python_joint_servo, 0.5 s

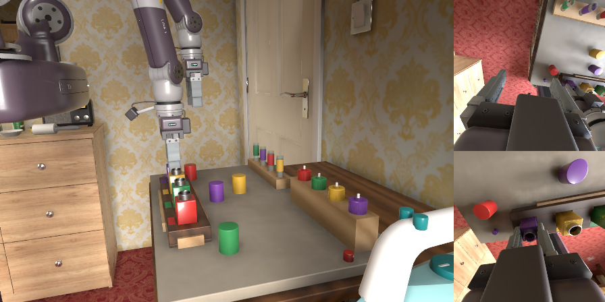R joints -50 49 21 91 0 18 50, 317 119 89, 0 0 -100, 0 -100 0, 33. L joints 21 20 28 100 0 31 -21, 409 321 227, 1 0 -100, -1 -100 0, 94. Torso joints 810. Base. Camera 262 -658 291, 23 95 -22, 97 -25 -4
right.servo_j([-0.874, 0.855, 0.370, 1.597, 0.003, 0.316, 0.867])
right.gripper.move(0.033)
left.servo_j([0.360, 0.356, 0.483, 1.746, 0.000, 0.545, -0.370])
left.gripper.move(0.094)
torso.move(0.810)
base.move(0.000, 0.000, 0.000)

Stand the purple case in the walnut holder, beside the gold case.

right.servo_j([-0.868, 0.789, 0.363, 1.639, 0.003, 0.349, 0.860])
right.gripper.move(0.050)
left.servo_j([0.319, 0.425, 0.471, 1.677, 0.000, 0.558, -0.329])
left.gripper.move(0.060)
